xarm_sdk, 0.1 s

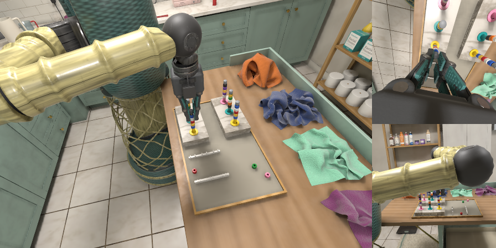R 552 86 978, 0 0 -100, 34 94 0, 12. Camera 933 -65 1383, -63 21 -75, 43 90 -11
arm.set_servo_cartesian([552.5, 85.5, 978.1, 180.0, 0.2, 159.9])
arm.set_gripper_position(90)

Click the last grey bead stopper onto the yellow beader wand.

arm.set_servo_cartesian([552.7, 85.3, 971.0, 179.9, 0.2, 159.9])
arm.set_gripper_position(3)
